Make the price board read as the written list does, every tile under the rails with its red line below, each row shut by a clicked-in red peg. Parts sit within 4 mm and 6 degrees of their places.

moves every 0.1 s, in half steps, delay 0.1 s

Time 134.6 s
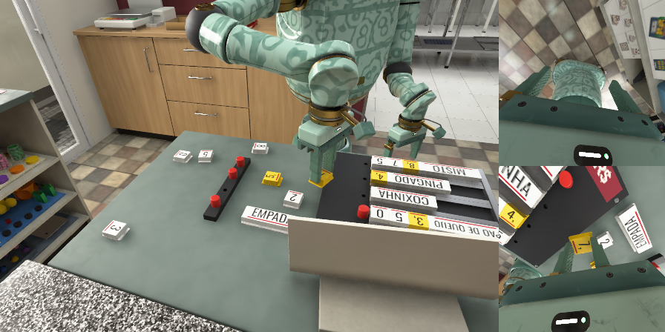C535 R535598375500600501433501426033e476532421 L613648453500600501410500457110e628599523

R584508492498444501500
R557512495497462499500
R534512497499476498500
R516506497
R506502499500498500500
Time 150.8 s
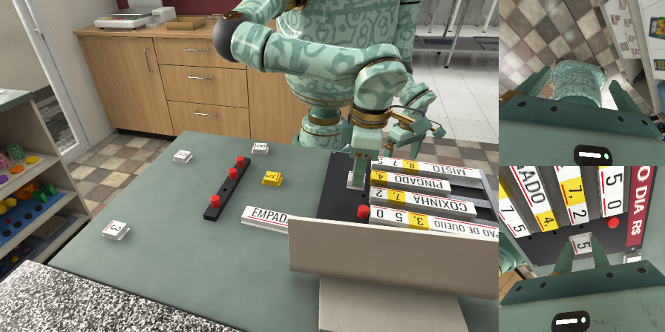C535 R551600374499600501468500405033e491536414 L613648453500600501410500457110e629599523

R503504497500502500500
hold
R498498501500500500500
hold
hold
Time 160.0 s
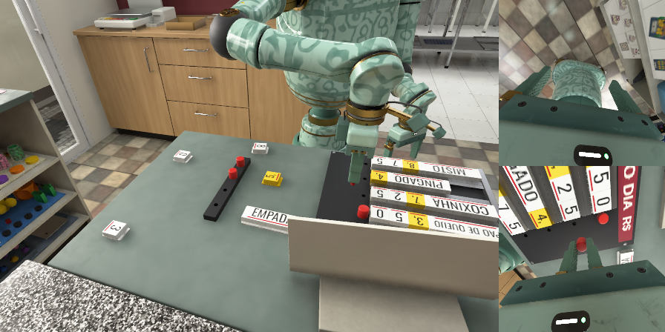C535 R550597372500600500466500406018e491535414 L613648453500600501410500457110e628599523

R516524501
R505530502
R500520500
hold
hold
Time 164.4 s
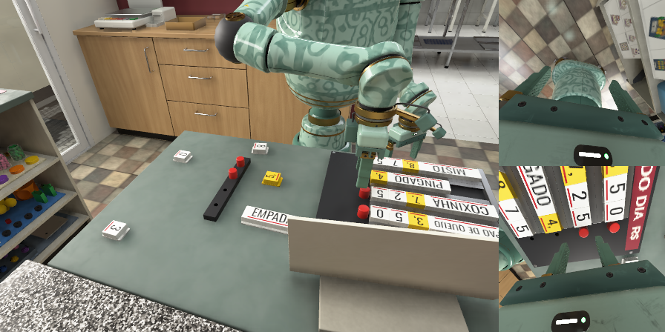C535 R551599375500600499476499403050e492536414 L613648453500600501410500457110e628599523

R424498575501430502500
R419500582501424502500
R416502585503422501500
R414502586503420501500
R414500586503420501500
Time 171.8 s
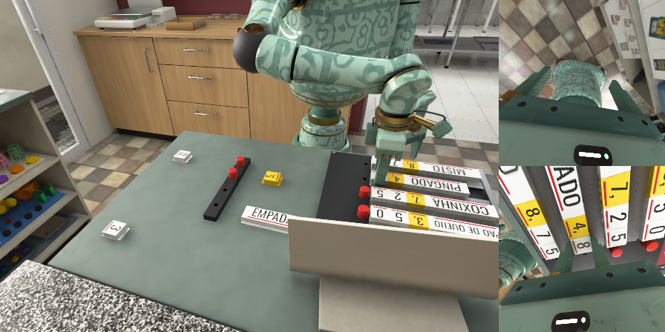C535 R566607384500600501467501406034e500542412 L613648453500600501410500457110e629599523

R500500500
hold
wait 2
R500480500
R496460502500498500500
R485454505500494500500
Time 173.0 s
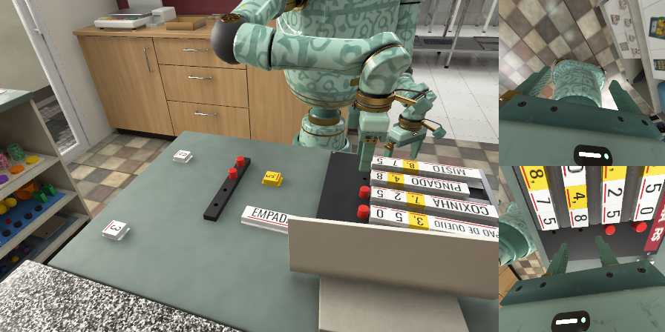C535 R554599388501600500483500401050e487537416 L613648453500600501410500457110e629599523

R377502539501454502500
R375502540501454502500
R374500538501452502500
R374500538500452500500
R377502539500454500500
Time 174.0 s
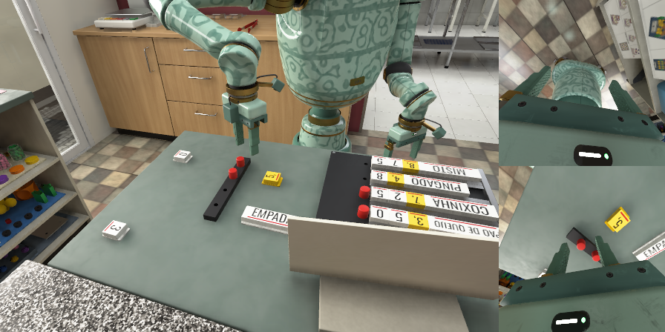C535 R490599408500600500562500421050e445517458 L613648453500600501410500457110e629599523

R379500538500452500500e485468582
R381500538500454500500e490480573
R392502534500458500500
R408506529501466502500
R434508520499476503500
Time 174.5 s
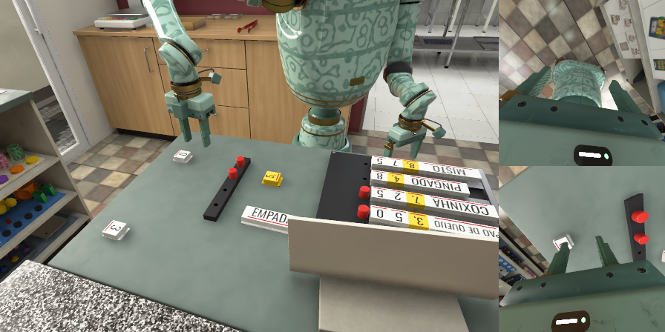C535 R459599417501600500588499452050e441510479 L613647453500600501410500457110e629599523

R461508511498484501500
R483504506
hold
hold
hold
hold
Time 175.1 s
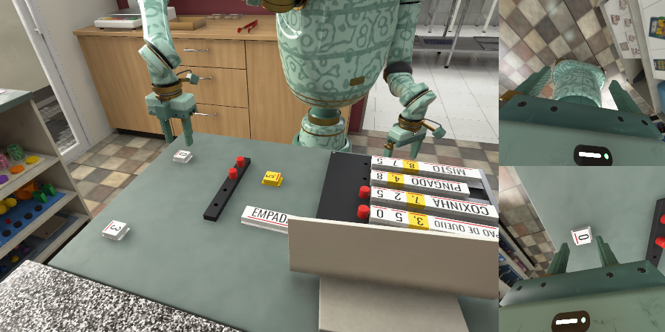C535 R449601420501600500593499464050e441510484 L613648453500600501410500457110e629599523

hold
R503500501
hold
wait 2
R499512498501498502500
R497528497
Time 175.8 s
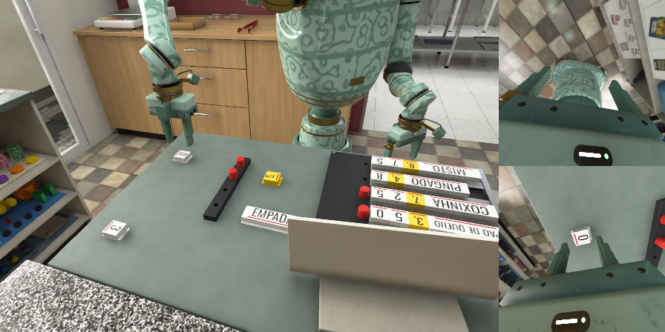C535 R449601420500600500593500464050e441510483 L613648453500600501410500457110e629599523

R497538497
R499540498
R500530500500500500500
R501516502500500500460
R499506503500500500460
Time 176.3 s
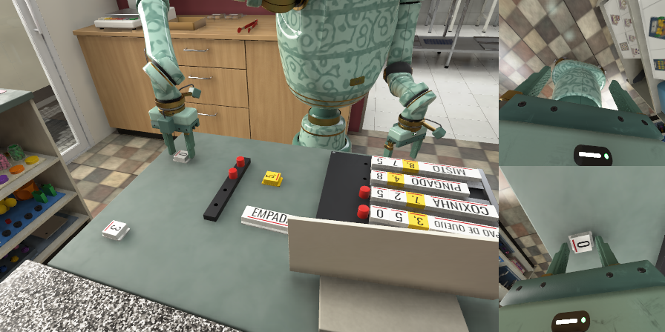C535 R448610420500600500594500465050e441513478 L613648453500600501410500457110e629599523

R500504500500500500460
R500502500
hold
hold
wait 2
R500482500e500500509
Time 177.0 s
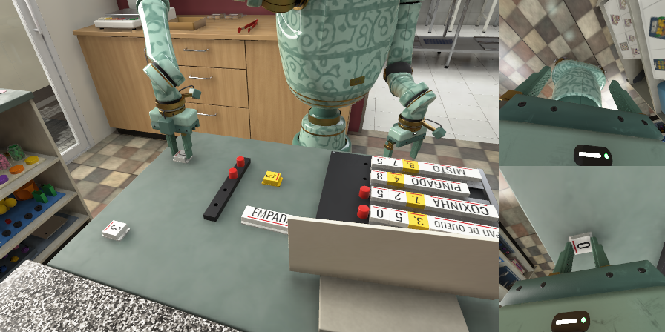C535 R448610420500600500594500465033e441513478 L613648453500600501410500457110e629599523

R502464499e499494518
R516452497500506500500e500490515
R535452490500514500500
R566462480500528500500
R593474472502538499500
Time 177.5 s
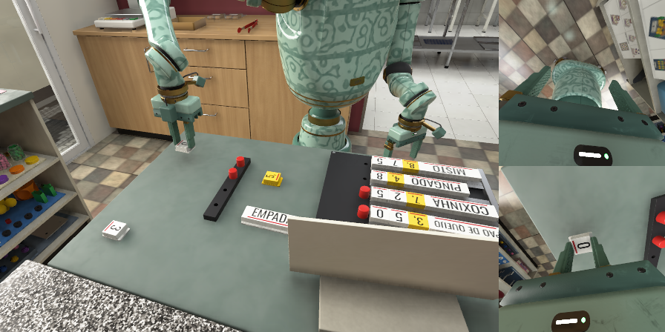C535 R453601418500600500591500458033e441511481 L613648453500600501410500457110e629599523

R615486467502546499500
R623496465500550500500
R626500463500552500500
R628500463499552498500
R626498463499552498500
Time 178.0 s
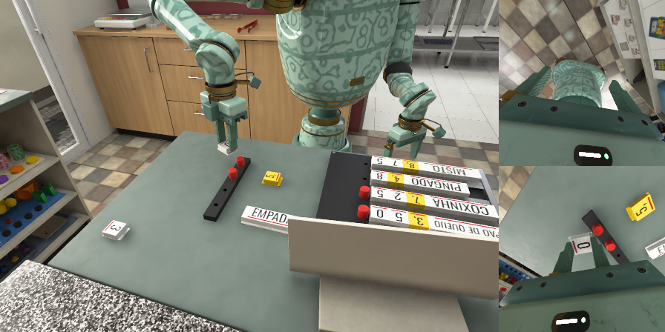C535 R484598409499600501565501424033e444514464 L613648453500600501410500457110e628599523

R626498463499554498500
R626500463499554498500
R628500463500552500500
R626498463500552500500e574552408
R626498462499552498500e587538411
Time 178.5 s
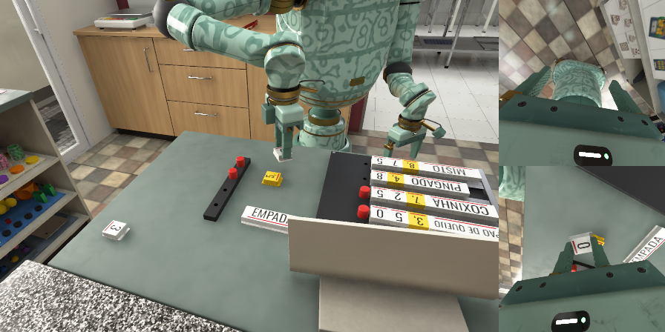C535 R518599399500600501523501403033e456529440 L613648453500600501410500457110e628599523

R626498462499552498500e593530420
R625500464500552500500e601528427
R613504468498548501500e596520440
R596510473497540499500
R569512481499528498500
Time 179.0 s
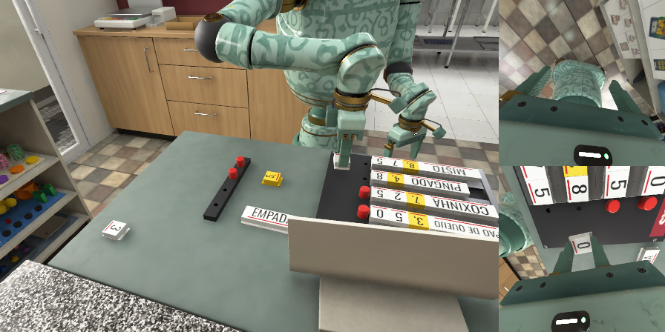C535 R549599390499600501479501402033e481537419 L613648453500600501410500457110e629599523

R539512489499518498500
R515508495499510498500
hold
R500500500
hold
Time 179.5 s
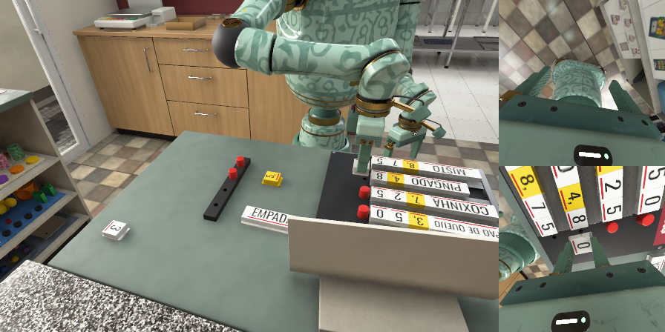C535 R557601387500600501467501405033e490539415 L613648453500600501410500457110e629599523

hold
R501508502
R504516498
R504524498
R504524498
R503520501
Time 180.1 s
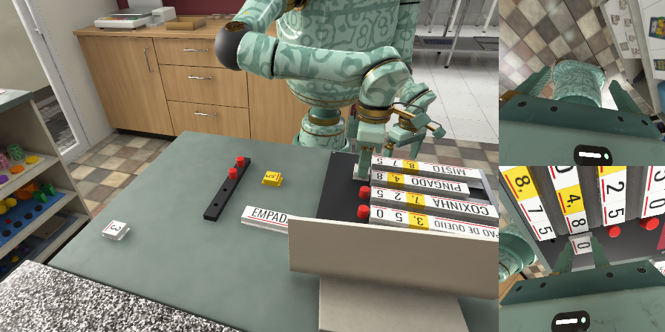C535 R557605387500600501467501405033e491541415 L613648453500600501410500457110e629599523

R502512499
R504504498
R508502498
R517502494
R527502492
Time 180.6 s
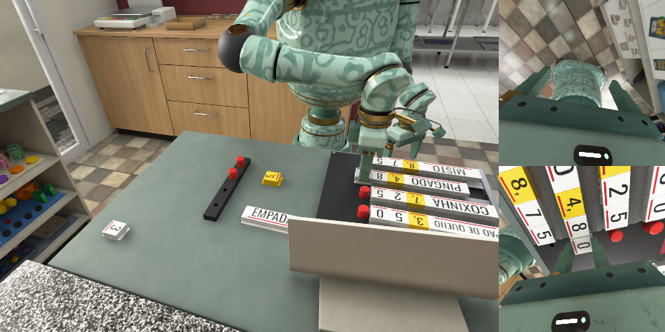C535 R559607386500600500467500405033e492542415 L613648453500600501410500457110e629599523

R533502491
R533502489
R526502490
R518502496
R508502498
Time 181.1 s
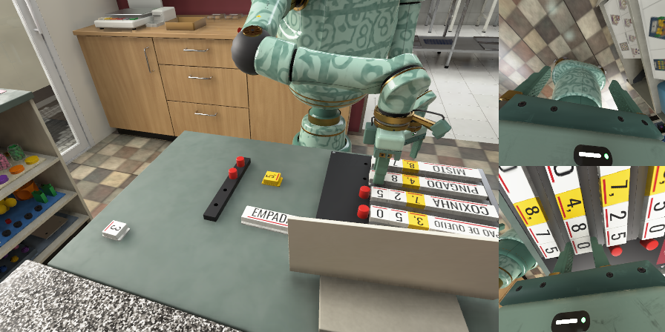C535 R566607384500600501467501406033e500543413 L613648453500600501410500457110e629599523

R502502499499500498517
hold
hold
hold
hold
hold
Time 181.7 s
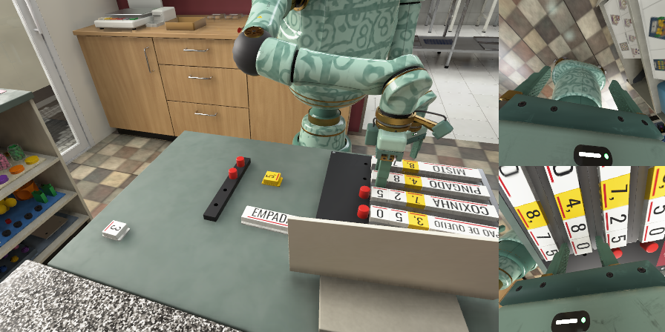C535 R566608384500600500467500406050e500543413 L613648453500600501410500457110e629599523

R501498502
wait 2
R498480501
R496462502
R485454505
R469462510500500500488
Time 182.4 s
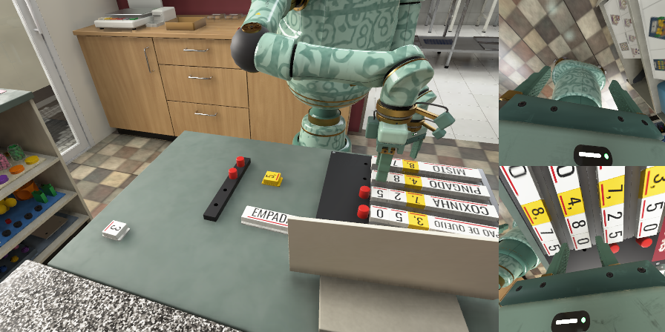C535 R566603384501600500467500405050e500541412 L613648453500600501410500457110e629599523

R439478515
R412492523
R391498531
R381500533
R377500535501500502500
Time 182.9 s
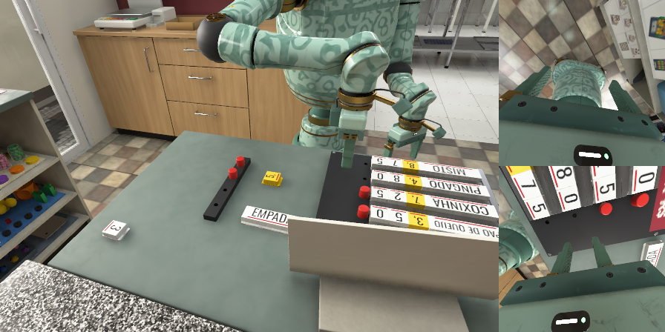C535 R545598389501600500467500405038e482537418 L613648453500600501410500457110e629599523

R375500534
R375500534
R375500536
R375500536
R379500534
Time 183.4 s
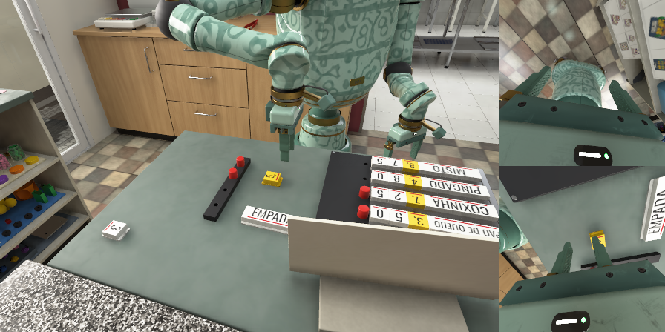C535 R513598398501600500467500405038e457529438 L613648453500600501410500457110e629599523

R393500530
R408500525
R435500517
R461498511
R483498506
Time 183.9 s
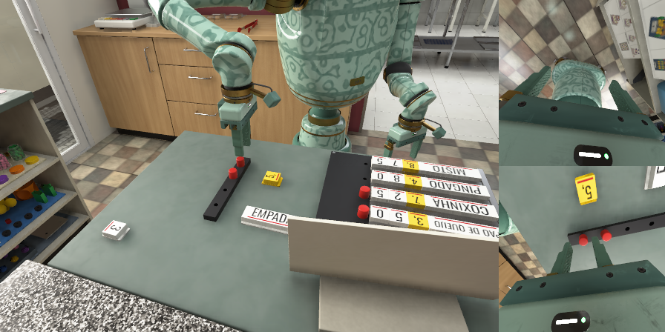C535 R490599405501600500467500405038e446518456 L613648453500600501410500457110e629599523

hold
hold
hold
R502514499501500502500
R502528499
R500538500
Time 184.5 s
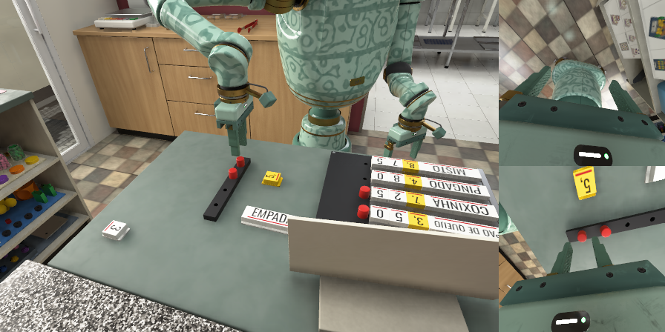C535 R488599405500600500467500406038e446518457 L613648453500600501410500457110e629599523

R498538501
R500528500498502501500
R502514499498502501462
R501506502500500500500
R501504502
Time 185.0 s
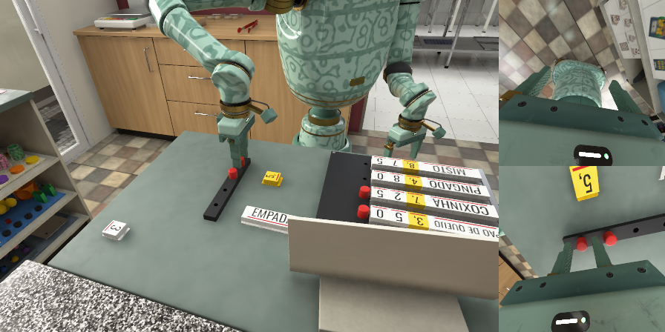C535 R488607405499600500466500406023e447520454 L613648453500600501410500457110e629599523

hold
hold
R498484501
R501464502
R513452499
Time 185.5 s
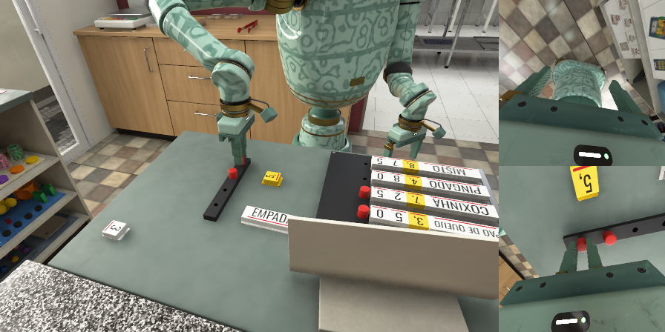C535 R488605405500600500467500406018e447519455 L613648453500600501410500457110e629599523

R528454494
R555466486
R578482479
R600494473
R610498471
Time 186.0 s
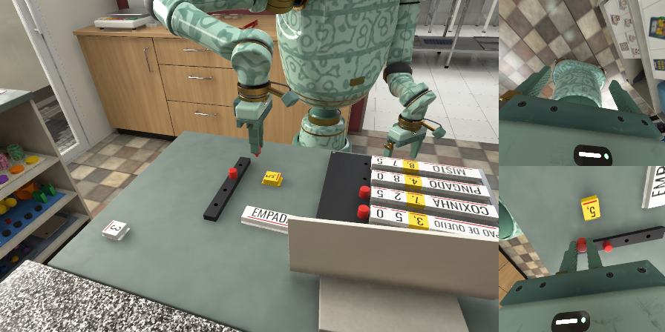C535 R501597402499600500467500406018e449522450 L613648453500600501410500457110e629599523

R614500471e564544415
R614498471
R615498469
R614500471
R614500471
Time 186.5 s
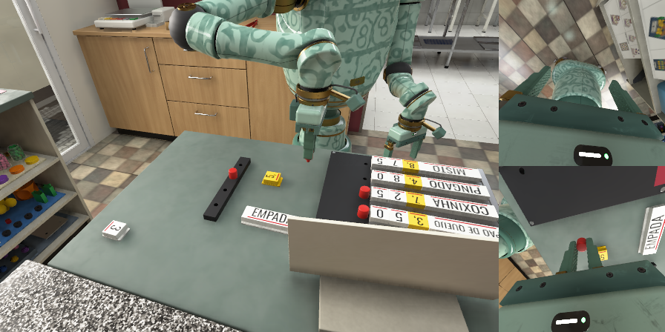C535 R531597393499600501467500406018e466533429 L613648453500600501410500457110e629599523

R611500473
R599500476
R581500480497502499500
R555506486
R531516490
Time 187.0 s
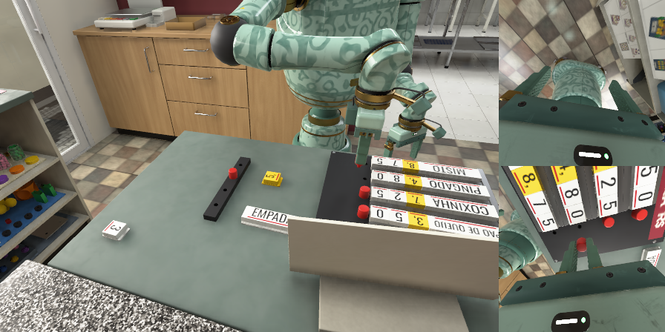C535 R557598387499600500466500406018e489538415 L613648453500600501410500457110e629599523

R514526496
R504530498500500500500
R501520502
hold
hold
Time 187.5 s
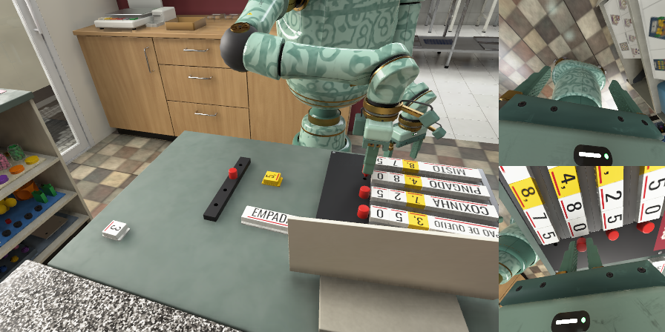C535 R560603386499600500466500406018e494541414 L613648453500600501410500457110e629599523

hold
hold
R498500501
hold
R498498501
R498498501
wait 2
R501502502
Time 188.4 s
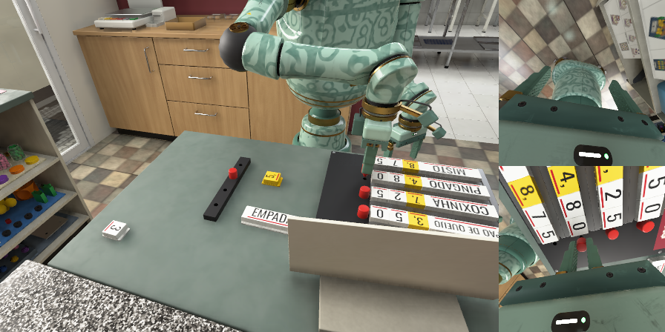C535 R559603386499600500466500406018e493541414 L613648453500600501410500457110e629599523

R503504501500498500500
R501506502
R501508502
R500508500
R500508500
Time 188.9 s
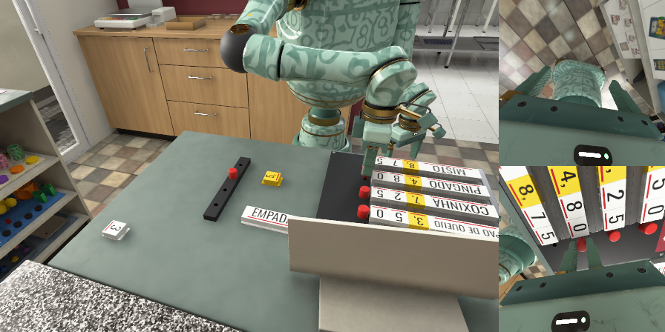C535 R560605386499600500467500406018e494542414 L613648453500600501410500457110e629599523

R500508500
R498508501
hold
hold
hold
R498510501
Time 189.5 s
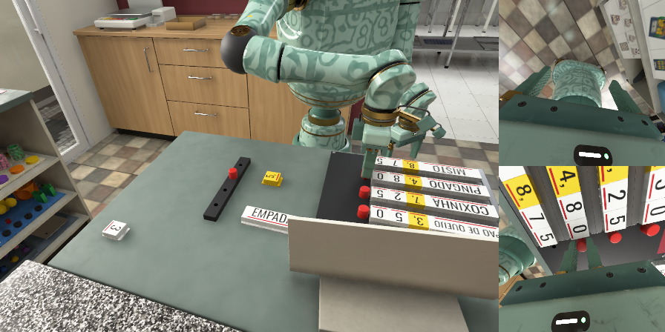C535 R560606386499600500467500406018e494543414 L613648453500600501410500457110e629599523

R498516501
R498520501500500500500
R498522501
hold
R498514501
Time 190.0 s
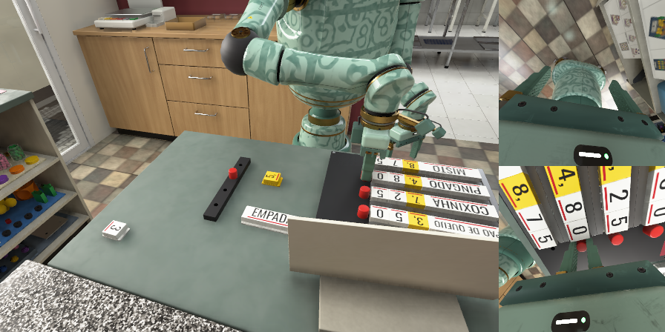C535 R560608386499600500467500406018e494544415 L613648453500600500410500457110e629599523

hold
hold
R500506500
R500500500500500500500
R500498500
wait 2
R500498500500500500520
hold
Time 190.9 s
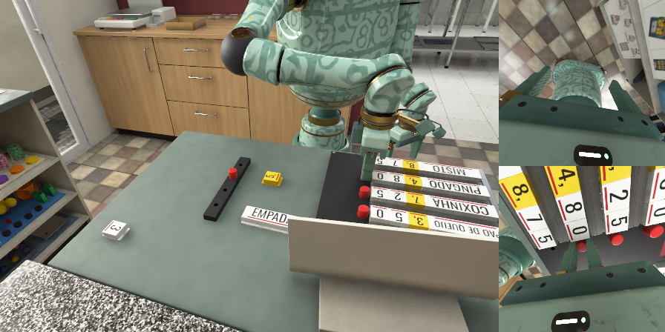C535 R560608386499600500467500406018e494544415 L613648453500600501410500457110e629599523

hold
hold
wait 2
R501480502
R496460502
R486454502
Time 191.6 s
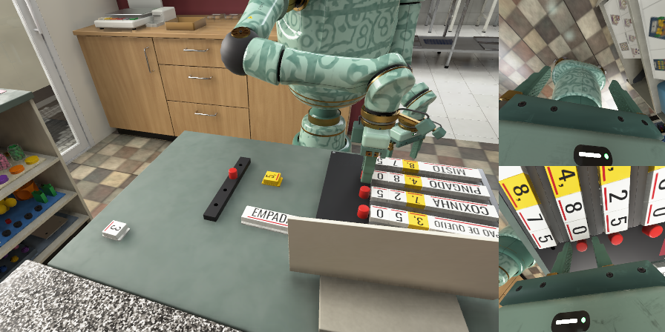C535 R560606386499600500467500406038e494543414 L613648453500600501410500457110e629599523

R470462503
R443478506
R416490508
R395500511
R384500512
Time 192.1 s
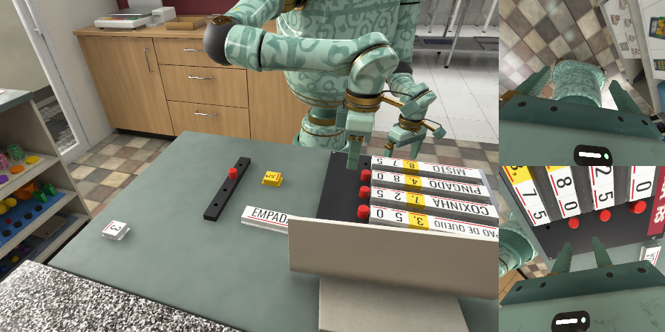C535 R548599387499600500467500406038e483538418 L613648453500600501410500457110e629599523

R380500512
R380500512
R380500512
R380500512
R380498512
